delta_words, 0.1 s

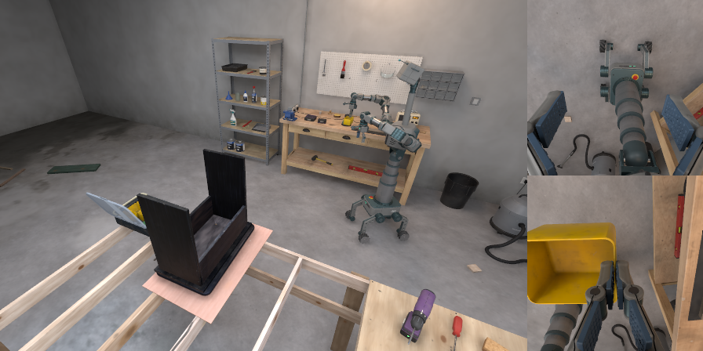R 965 951 2810, -1 100 0, 56 0 83, 2. L 840 924 2090, 0 100 0, -9 0 100, 96. Base. Camera 2076, 0 52 85, 100 0 0

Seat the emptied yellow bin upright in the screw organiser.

R right 1 tipaway 0 close 2 L right 1 tipaway 0 B565501526
